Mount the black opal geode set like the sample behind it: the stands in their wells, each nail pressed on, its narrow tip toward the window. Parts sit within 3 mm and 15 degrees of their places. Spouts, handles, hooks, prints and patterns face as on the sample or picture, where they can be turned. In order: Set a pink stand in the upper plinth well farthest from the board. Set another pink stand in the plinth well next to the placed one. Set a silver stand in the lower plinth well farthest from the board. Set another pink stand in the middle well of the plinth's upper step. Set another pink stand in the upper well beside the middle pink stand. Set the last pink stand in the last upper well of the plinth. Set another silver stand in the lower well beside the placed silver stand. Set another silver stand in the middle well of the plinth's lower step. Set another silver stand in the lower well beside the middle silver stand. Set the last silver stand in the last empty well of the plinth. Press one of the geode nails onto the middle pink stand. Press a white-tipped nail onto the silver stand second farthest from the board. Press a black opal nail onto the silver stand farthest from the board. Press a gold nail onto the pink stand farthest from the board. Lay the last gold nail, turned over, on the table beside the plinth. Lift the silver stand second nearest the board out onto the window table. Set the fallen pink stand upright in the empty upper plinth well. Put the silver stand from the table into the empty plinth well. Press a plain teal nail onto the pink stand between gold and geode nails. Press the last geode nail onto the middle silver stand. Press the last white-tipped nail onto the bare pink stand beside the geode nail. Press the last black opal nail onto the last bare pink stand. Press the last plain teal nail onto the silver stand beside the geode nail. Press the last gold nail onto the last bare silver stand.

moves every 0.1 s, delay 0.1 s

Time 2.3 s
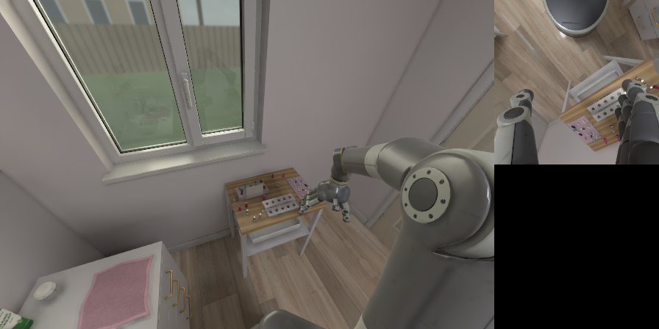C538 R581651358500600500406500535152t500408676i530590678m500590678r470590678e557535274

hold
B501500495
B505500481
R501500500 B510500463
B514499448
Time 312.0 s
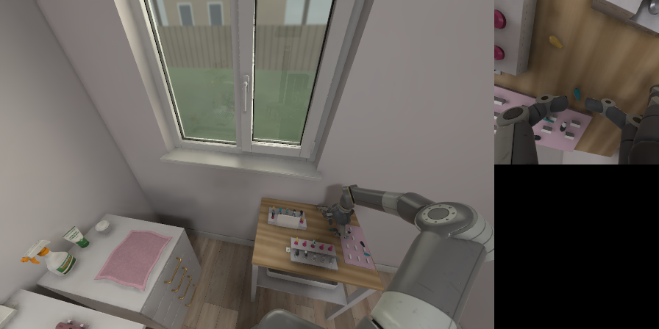C538 R620717379500600501491499600026t500474658i530625657m500523660r470623659e615588299

hold
hold
R500506500t500505500m500495500r500502498
R500513500
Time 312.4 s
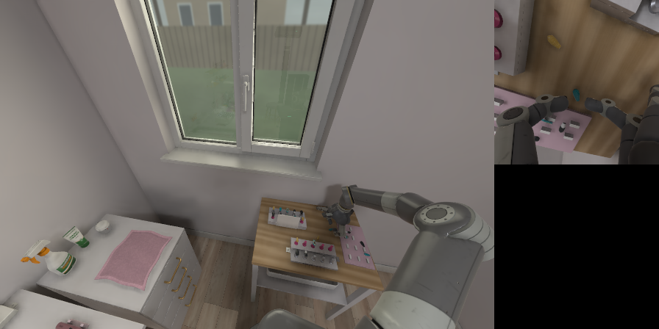C538 R620718379500600502491498600024t500475658i530625657m500523660r470623659e615589300

R500515500
R500512500t500503500m500495500
R500508500t500503500m500495500
R500504500t500503500m500495500
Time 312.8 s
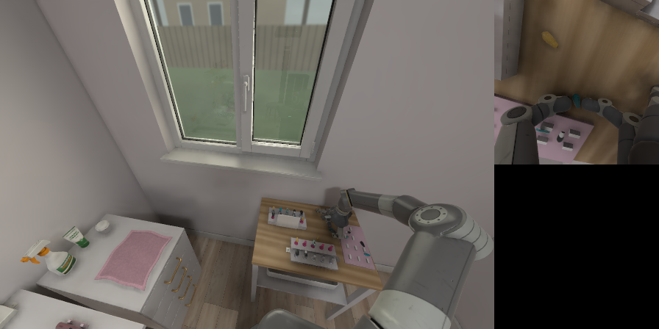C538 R620723379500600501491499600012t500480658i530625657m500516660r470622659e615592301

R500502500t500504500m500495500
Rm500495500
Rt500504500m500495500
Rt500504500m500495500
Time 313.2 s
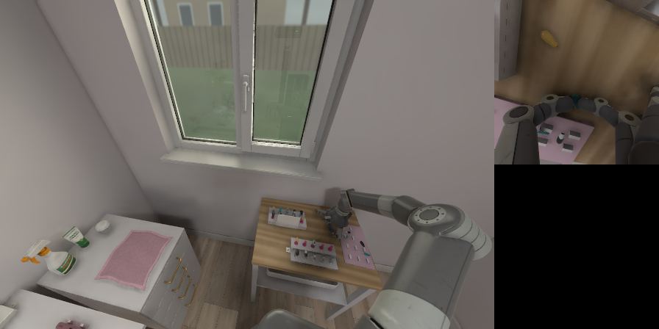C538 R620723379500600501491499600005t500483658i530625657m500511660r470622659e615592301

Rt500499500m500499500
Rt500502498i500498502m500495497r500501499
Ri500495505r500499500
R499500499t500504498i500494505m500495497r500498501
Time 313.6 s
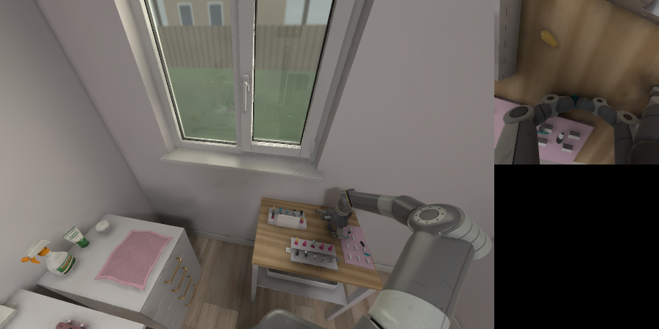C538 R620723379500600501491499600004t500483657i530623658m500510660r470621661e615592301

R499498499i500496503m500495498r500499501
R500495500e503499496
R500489500i500501499m500494497r500501499
R500481500t500504498i500502499m500493496r500499500
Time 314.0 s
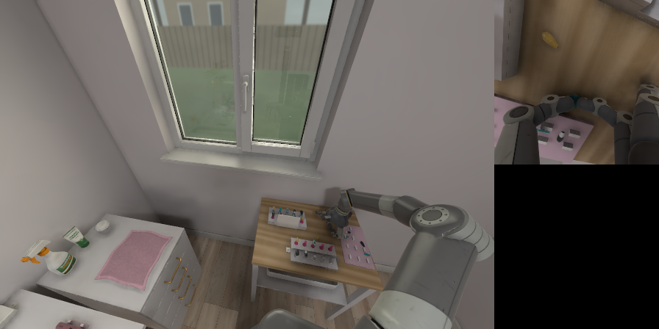C538 R620721379500600502491498600004t500483658i530614666m500510660r470618663e616591300

R500466500
R500452500t500506497i500501499m500491495r500495504
R500444499i500499501r500492505
R496444498500498501500i500497502m500490495r500492505e492470483
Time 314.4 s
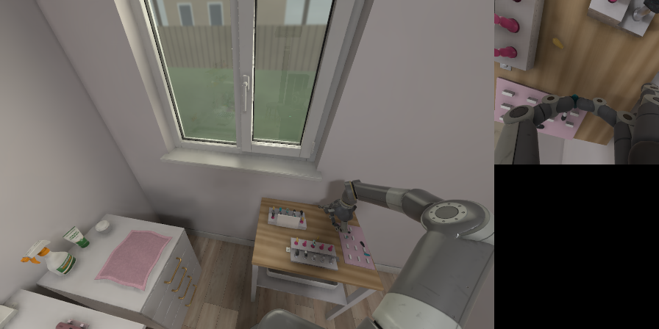C538 R620699379500600502490498599003t500483658i530615665m500510660r470611667e613579295

R487454493500494501500t500507497i500496503m500489494e493473483
R477467488499489500500t500507496r500493504e491474484
R465482482499485500500t500508496i500495503m500488493r500493504e491477486
R457493478499482500500e491480487
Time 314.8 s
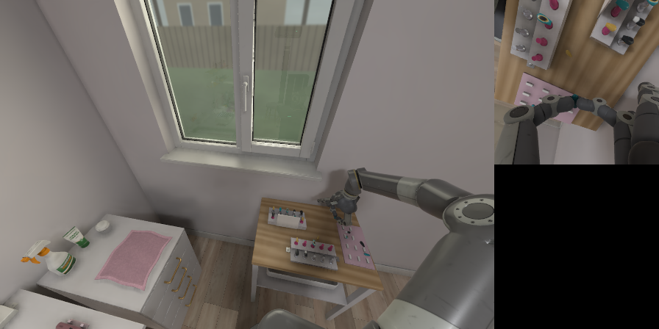C538 R610687374500600502475498597003t500483658i530611668m500510660r470605671e609567287

R455499475500480500500t500509495i500496503m500486492r500494503
R455500475500479501500i500494504m500485491r500495503
R454500475499480501500r500495503
R455501476499480500500i500499501r500496502
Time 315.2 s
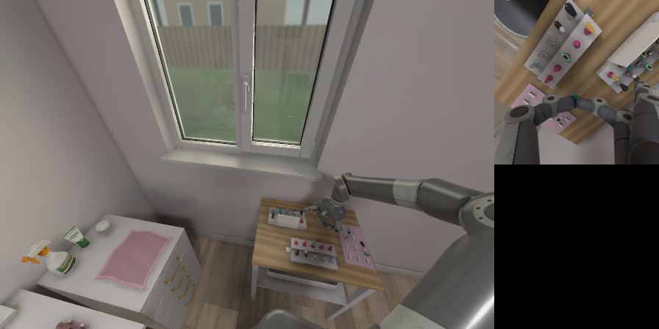C538 R590686363499600502447498585003t500484658i530605672m500510660r470598675e604559282

R457507477499481500500i500499500r500497501
R462514480500484501500e497500503
R475525487500489501500i500500499r500499501e503509510
R486531493500494501500i500497501
